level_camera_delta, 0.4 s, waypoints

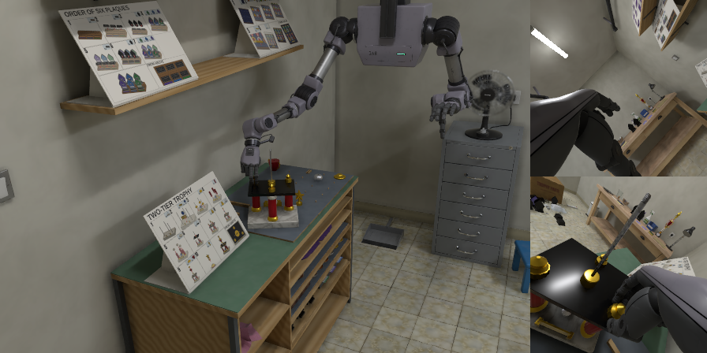R -75 795 1895, -1 100 1, -11 1 -99, 23, tips 14 27 124, 22 65 125, 5 65 125, -11 40 65, -27 38 59. L 617 548 1736, -31 65 -69, 48 74 48, 96, tips 15 12 123, 26 -105 124, 5 -106 125, -16 -106 122, -40 -102 103. Base. Camera 975, -2 38 92, 100 4 0

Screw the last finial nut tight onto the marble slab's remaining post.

R500499499500553499481t503528490i499486496m500488495r500500498l500500499 B500500500
